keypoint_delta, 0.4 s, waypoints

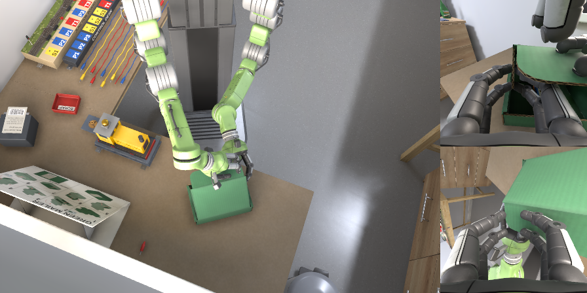R 61 1267 439, 56 82 13, -79 57 -21, 23, tips 18 -20 146, 18 19 146, -18 20 146, -18 -20 146. L 106 1347 425, 27 24 -93, -96 -3 -29, 0, tips 18 5 146, 18 -8 146, -18 -8 145, -18 6 146. Base. Camera 2281, 2 92 38, 100 -2 0

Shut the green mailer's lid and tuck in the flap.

R500501498504496503497501501t500501500i500500500m500500500r500500500 L500500500500501500500501500t500497499i500504499m500504499r500497499 B500500500
